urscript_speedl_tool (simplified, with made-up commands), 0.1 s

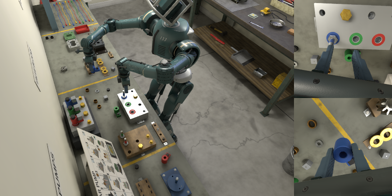R -388 1012 1179, 0 100 1, -1 -1 100, 35. L -132 996 955, 0 100 0, 26 -1 -97, 38. Base. Camera 1160, 1 75 66, 100 -1 0

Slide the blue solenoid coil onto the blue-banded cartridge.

right: speedl(in_tool([-0.191, -0.164, -0.051, 0.00, 0.00, 0.00]), a=5)
right: rq_move(254)
left: speedl(in_tool([0.043, 0.257, 0.037, 0.00, -0.01, -1.84]), a=5)
left: rq_move(166)
set_base([0.000, 0.000, 0.00])
